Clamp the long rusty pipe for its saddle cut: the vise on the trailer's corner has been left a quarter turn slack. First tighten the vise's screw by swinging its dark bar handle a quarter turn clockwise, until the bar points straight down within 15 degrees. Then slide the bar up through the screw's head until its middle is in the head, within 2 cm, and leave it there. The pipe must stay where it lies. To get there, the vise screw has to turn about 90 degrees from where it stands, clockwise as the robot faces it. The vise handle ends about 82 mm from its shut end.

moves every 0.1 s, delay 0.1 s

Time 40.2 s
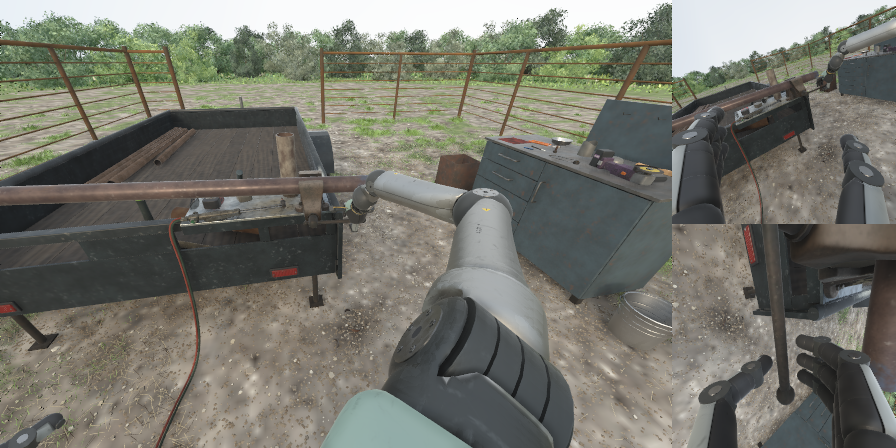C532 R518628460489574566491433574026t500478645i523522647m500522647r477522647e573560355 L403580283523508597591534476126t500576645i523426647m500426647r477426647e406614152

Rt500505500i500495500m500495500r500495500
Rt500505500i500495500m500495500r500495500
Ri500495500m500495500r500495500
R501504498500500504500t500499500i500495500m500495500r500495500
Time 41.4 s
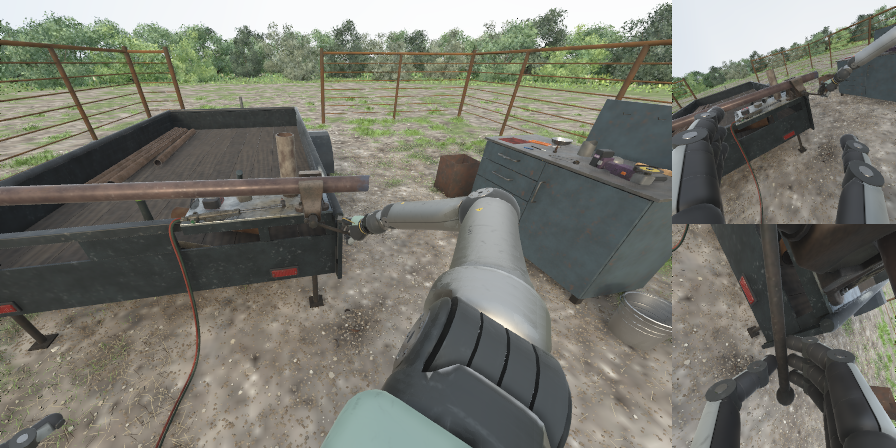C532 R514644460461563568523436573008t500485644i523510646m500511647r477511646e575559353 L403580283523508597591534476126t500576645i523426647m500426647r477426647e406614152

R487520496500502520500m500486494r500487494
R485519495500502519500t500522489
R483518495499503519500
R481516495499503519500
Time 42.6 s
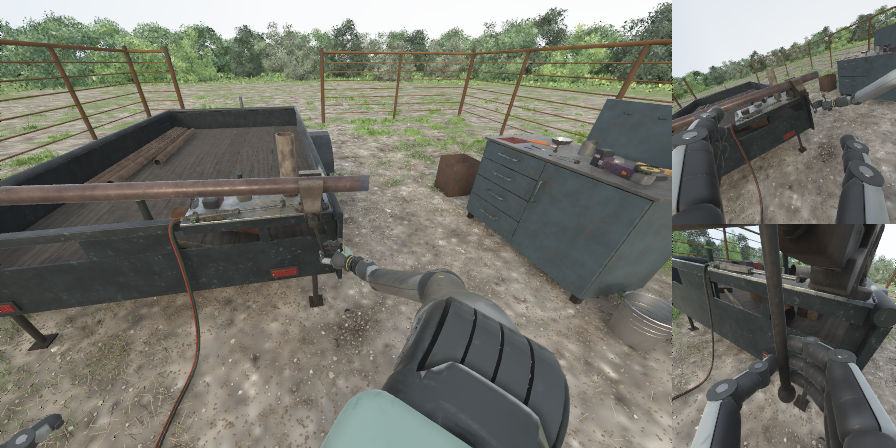C532 R490664457434519572570483569007t500486644i523511646m500511647r477512647e560603346 L403580283523508597591534476126t500576645i523426647m500426647r477426647e406613151

R480500494498502514500e477523489
R485498495498502510500e482515492
R489497495498501507500e487510495 L501499498
R492497496499500504500e492505498
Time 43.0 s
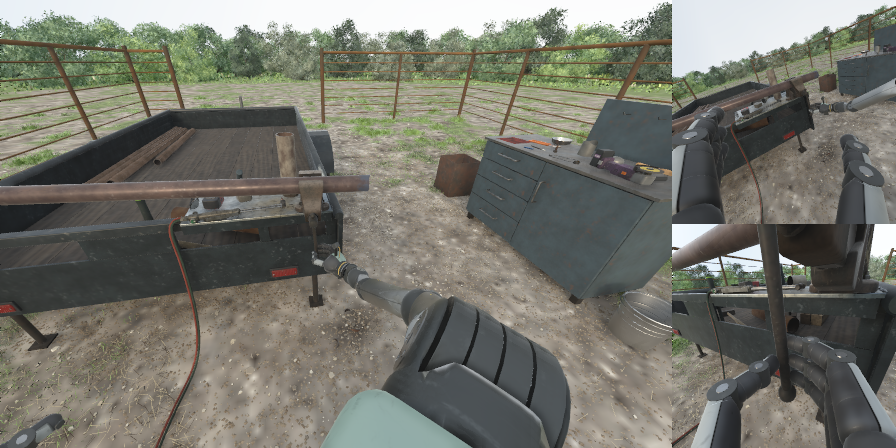C532 R484666456434510574575499567007t500487643i523511646m500512647r477512647e552614341 L403580283523508597591535476126t500576645i523426647m500426647r477426647e406614151

Rt500519491m500483492r500482492
hold
hold
R495491497
R495484497
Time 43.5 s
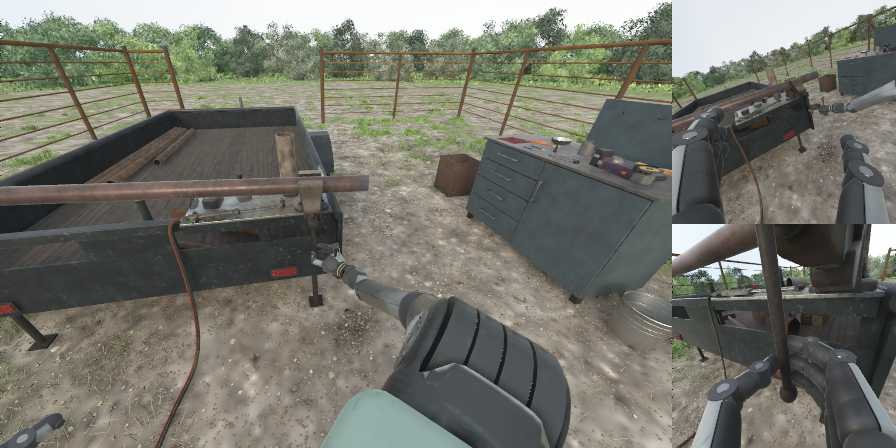C532 R483665456434508574575501566007t500487643i523511646m500512647r477513647e550615340 L403580283523508597591534476126t500576645i523426647m500426647r477426647e406614152

R495475497
R495469497
R496466497e519490500
R496467497e517490500
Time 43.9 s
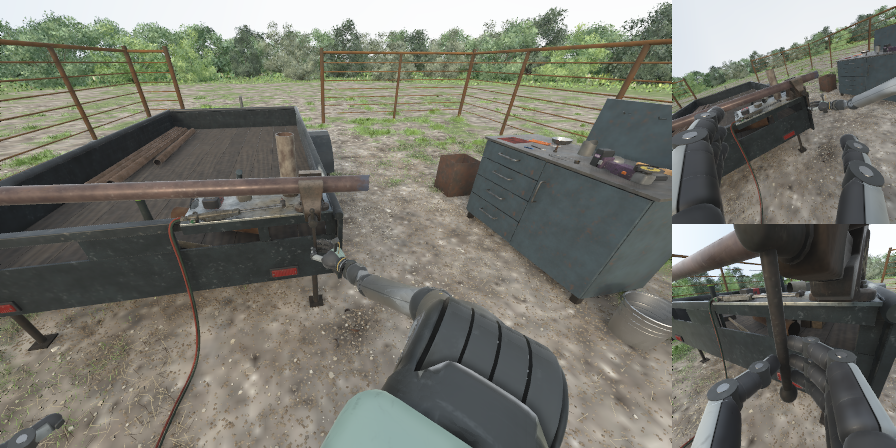C532 R483658456434509574575501566007t500487643i523511646m500512647r477513647e557611341 L403580283523508597591534476126t500576645i523426647m500426647r477426647e406614151

R496471497e514490502
R497475497e510491503
R497481497
R497484497
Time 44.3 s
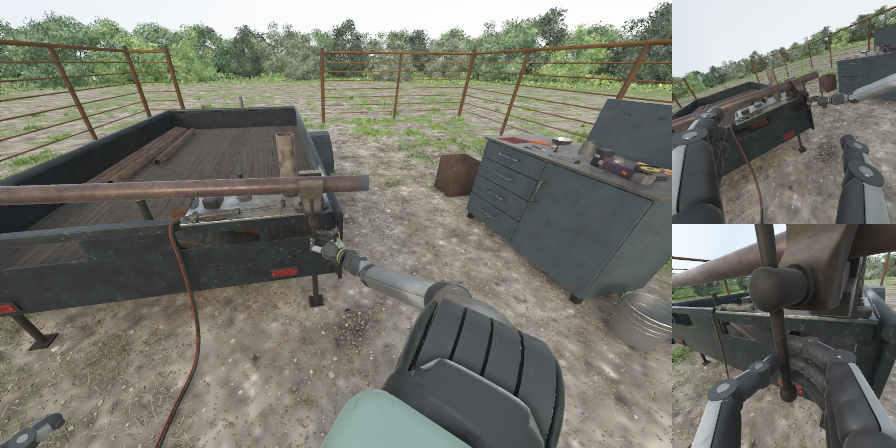C532 R482648456434509574575501566007t500487643i523511646m500512647r477513647e564608341 L403580283523508597591534476126t500576645i523426647m500426647r477426647e406614152

hold
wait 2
R497494498t500509496i500493497m500491496r500490496
Rt500501500i500499500m500499500r500499500
Rt500499500i500501500m500501500r500501500
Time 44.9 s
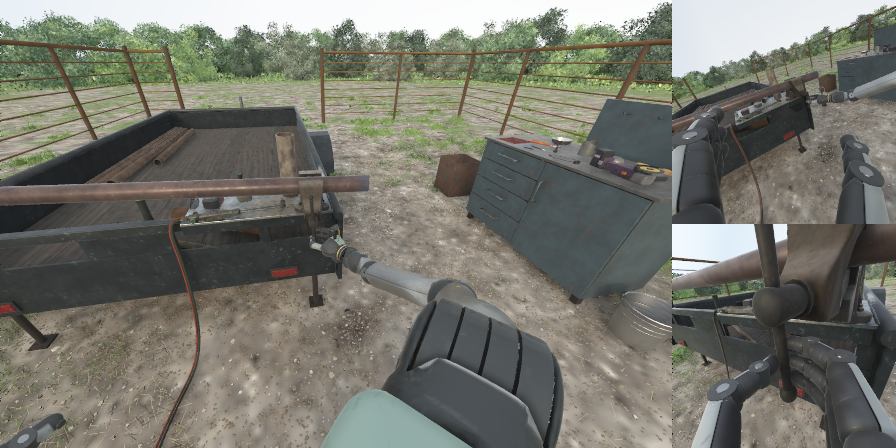C532 R482646456433509574575501567008t500487644i523511646m500512647r477513647e565606341 L403580283523508597591534476126t500576645i523426647m500426647r477426647e406614152

R497495499
Rt500499499i500500499m500500499r500500499
R498497499t500499499i500500499m500500499r500500499
Rt500494500i500504499m500504499r500504499
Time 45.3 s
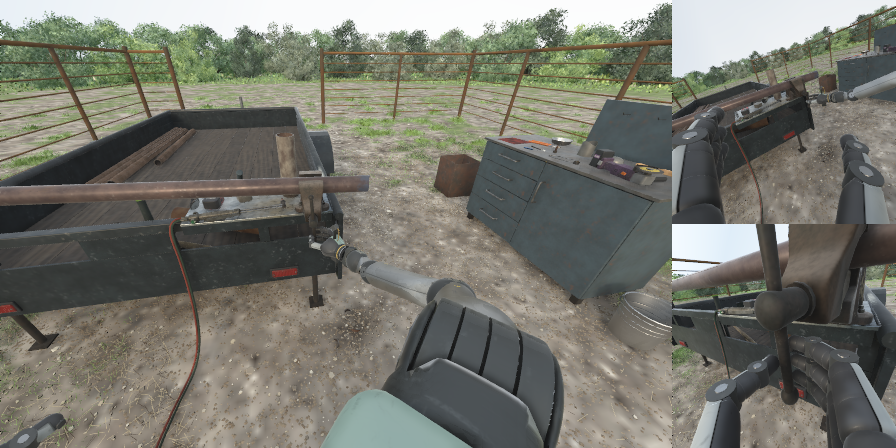C532 R482645456433509574574501567012t500485643i523514647m500515647r477516647e565606342 L403580283523508597591534476126t500576645i523426647m500426647r477426647e406614152

R499497498t500490501i500511500m500510499r500509499
R501497497t500487502i500516500m500515499r500513499
R504498495t500486501m500513500r500512500
R508498490t500486501i500511500m500511500r500510500e509504492
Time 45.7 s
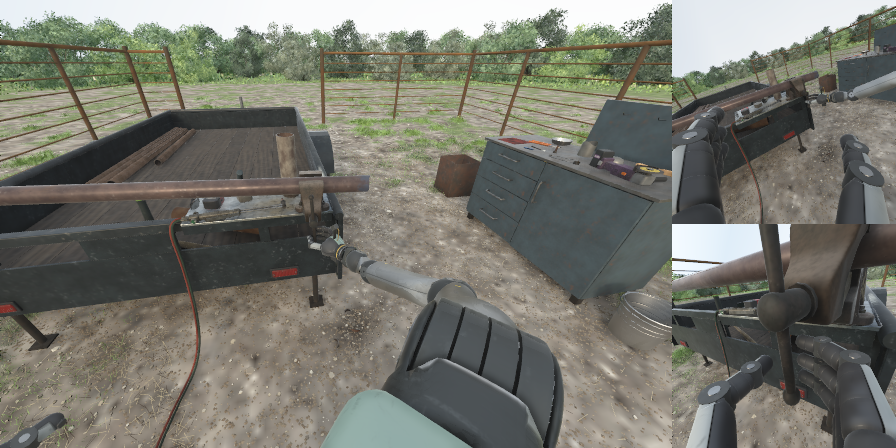C532 R482644456433509574574501567032t500476644i523525646m500525646r477525646e565606342 L404581283523508597591534476126t500576645i523426647m500426647r477426647e406614152

R513497486t500486500i500510500m500509500r500510500e516505488
R518496480t500486500i500511500m500510500r500510500e523499487
R522495475t500486500i500511500m500511500r500511500
R524495472t500487500i500512500m500512500r500512500e528496481
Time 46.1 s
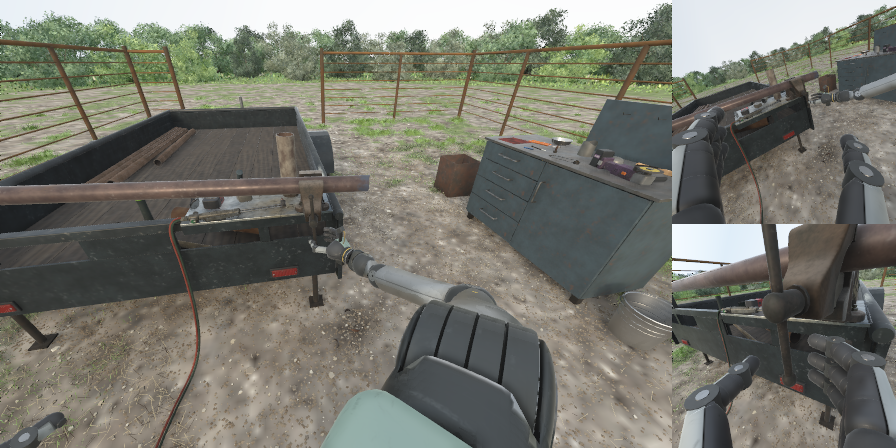C532 R488644449433509574574501567058t500461645i523537646m500537646r477537646e573606337 L404580283523508597591534476126t500576645i523426647m500426647r477426647e406614152

R523495474t500487500i500512500m500512500r500512500e526499479
R520496478t500487500i500512500m500512500r500512500e521497483
R515497482t500487500i500512500m500512500r500512500e516495488
R510497487t500488500i500512500m500512500r500512500e511496492
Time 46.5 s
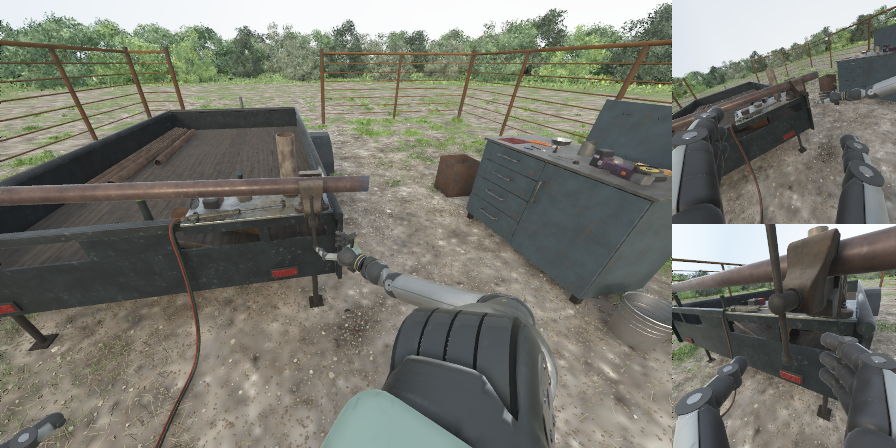C532 R497642439433509574574501567087t500446645i523551647m500551647r477551647e585604329 L403580283523508597591535476126t500576645i523426647m500426647r477426647e406614153

R507498492t500487500i500512500m500512500r500512500e506498495
R504498496t500489500i500511500m500512500r500511500e502499498
Rt500490500i500509500m500511500r500511500
Rt500490499i500507500r500507500
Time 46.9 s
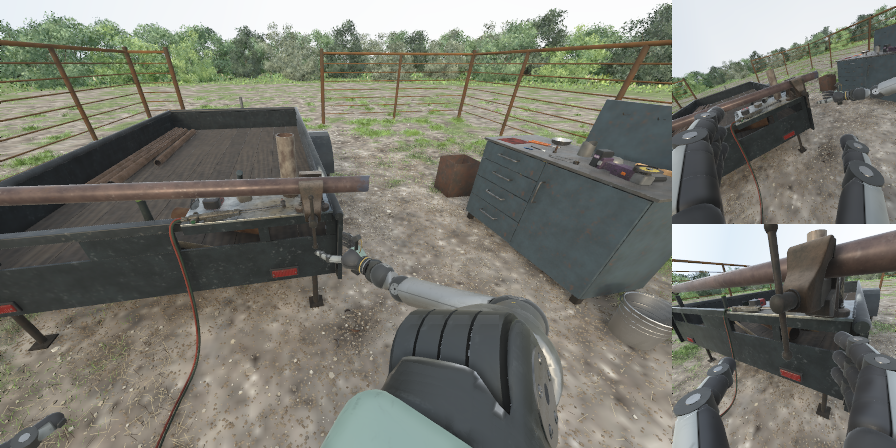C532 R500642436433509574574501567116t500433645i523566647m500566647r477566647e588603326 L403581283523508597591534476126t500576645i523426647m500426647r477426647e406614153

R500499498t500494500i500507500m500506500r500506500
Rt500496500
Ri500502500
hold
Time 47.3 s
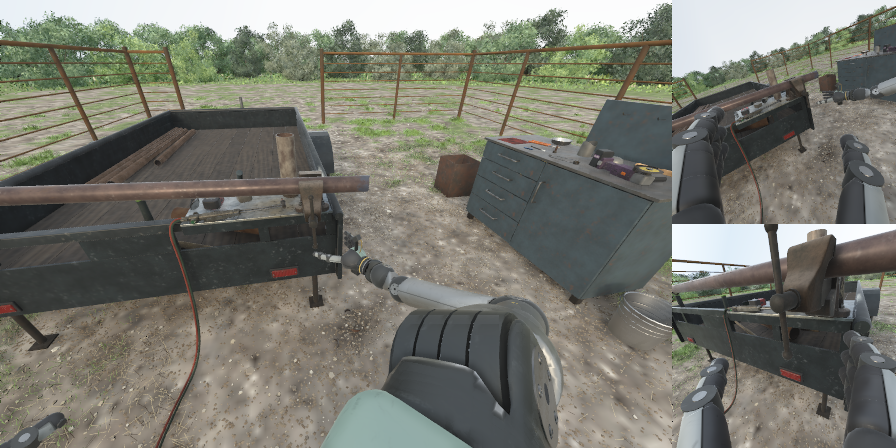C532 R500642436433509574574501567126t500425645i523574647m500574647r477574647e588603326 L403581283523508597591534476126t500576645i523426647m500426647r477426647e406614152

hold
hold
hold
hold
